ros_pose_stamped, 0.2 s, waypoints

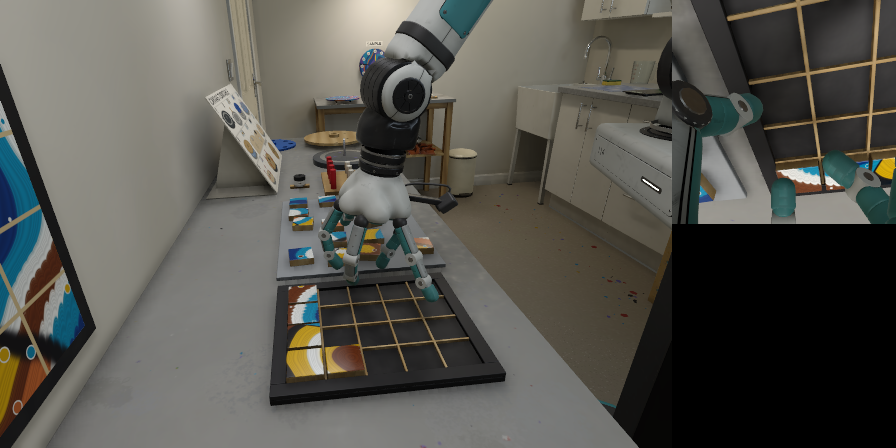R 544 212 66, 17 1 -99, 71 70 13, 56, tips 0 -36 147, 110 -35 132, 21 29 146, -21 29 147, -113 -36 129. Camera 451 714 364, 23 -88 -41, -97 -24 -4
pose: {position: {x: 0.5444, y: 0.2122, z: 0.0659}, orientation: {x: 0.387, y: 0.918, z: 0.037, w: 0.076}}
gripper: {position: 0.0559}
thumb: {thumb_x: 0.0000, thumb_y: -0.0358, thumb_z: 0.1470}
index: {index_x: 0.1095, index_y: -0.0355, index_z: 0.1323}
middle: {middle_x: 0.0211, middle_y: 0.0293, middle_z: 0.1464}
ring: {ring_x: -0.0215, ring_y: 0.0288, ring_z: 0.1467}
little: {little_x: -0.1127, little_y: -0.0364, little_z: 0.1291}

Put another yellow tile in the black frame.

pose: {position: {x: 0.5473, y: 0.1468, z: 0.0689}, orientation: {x: 0.301, y: 0.951, z: 0.019, w: 0.065}}
gripper: {position: 0.0563}
thumb: {thumb_x: 0.0000, thumb_y: -0.0352, thumb_z: 0.1469}
index: {index_x: 0.1125, index_y: -0.0365, index_z: 0.1303}
middle: {middle_x: 0.0216, middle_y: 0.0295, middle_z: 0.1464}
ring: {ring_x: -0.0215, ring_y: 0.0287, ring_z: 0.1467}
little: {little_x: -0.1122, little_y: -0.0366, little_z: 0.1296}
